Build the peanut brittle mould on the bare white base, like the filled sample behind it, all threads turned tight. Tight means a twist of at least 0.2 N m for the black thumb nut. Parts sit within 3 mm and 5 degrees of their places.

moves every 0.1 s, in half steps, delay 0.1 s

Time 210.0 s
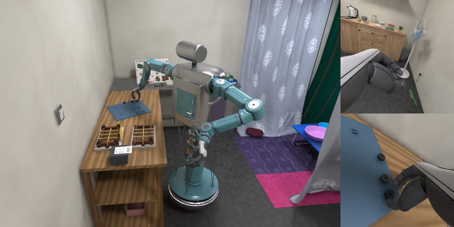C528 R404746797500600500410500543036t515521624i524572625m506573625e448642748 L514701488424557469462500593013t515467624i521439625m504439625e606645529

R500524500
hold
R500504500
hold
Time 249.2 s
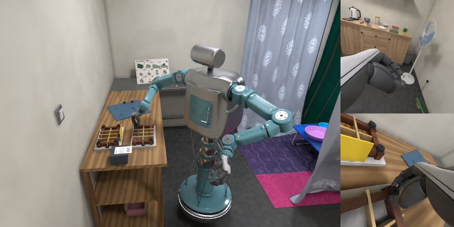C528 R421740657500600500429500570021t515529624i524565626m506565625e466670703 L538701456424557468461500592013t515467624i521439625m504439625e630645498

R498500500500464500500t501498500i500502500m500502500
R498500500500436500500t500497500i500503500m500504500
R500500502500412500500
R500500502500396502500m500502500
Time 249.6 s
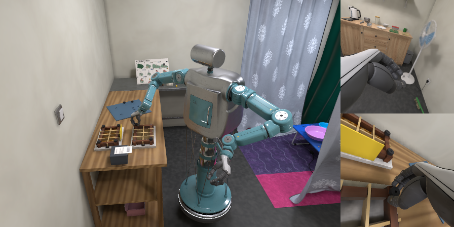C528 R421740657500600500410500543026t515527624i524568626m506568625e466662707 L538701456424557468461500592013t515467624i521439625m504439625e630645498

R500500500498388500500t500499500
R500500498498386500500t500499500m501500500
R500498500498386500500
R500498500500386500500i499500500
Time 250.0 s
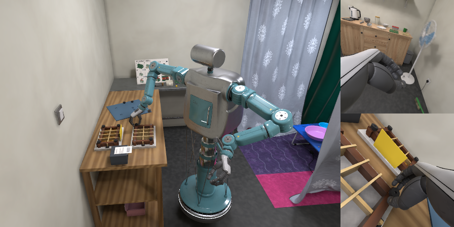C528 R421740657499600500406499467029t515525624i524569626m506569625e463639710 L538701456424557468461500592013t515467624i521439625m504439625e630645498

R500500502500386498500
R499502504500386498500
R499502504500386500500
R500500500500386500500
